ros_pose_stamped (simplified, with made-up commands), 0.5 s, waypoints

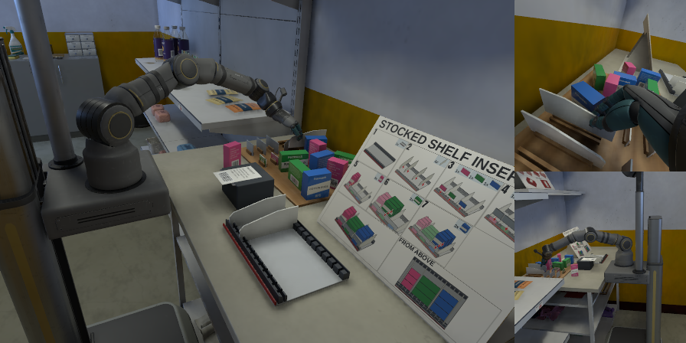R 679 101 78, 56 0 -83, 0 -100 0, 0, tips 12 34 105, 18 46 106, 4 46 106. Base. Camera 45 -867 495, 40 81 -44, 90 -43 3
pose: {position: {x: 0.6793, y: 0.1011, z: 0.0777}, orientation: {x: 0.956, y: 0.000, z: 0.292, w: 0.000}}
gripper: {position: 0.0000}
thumb: {thumb_x: 0.0124, thumb_y: 0.0341, thumb_z: 0.1052}
index: {index_x: 0.0179, index_y: 0.0459, index_z: 0.1059}
middle: {middle_x: 0.0035, middle_y: 0.0456, middle_z: 0.1058}
base: {forward: 0.0000, left: 0.0000, turn_left: 0.000}

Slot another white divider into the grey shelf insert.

pose: {position: {x: 0.6305, y: 0.0340, z: 0.1788}, orientation: {x: 0.964, y: -0.012, z: 0.266, w: -0.026}}
thumb: {thumb_x: 0.0134, thumb_y: 0.0409, thumb_z: 0.1026}
index: {index_x: 0.0177, index_y: 0.0425, index_z: 0.1043}
middle: {middle_x: 0.0038, middle_y: 0.0431, middle_z: 0.1042}
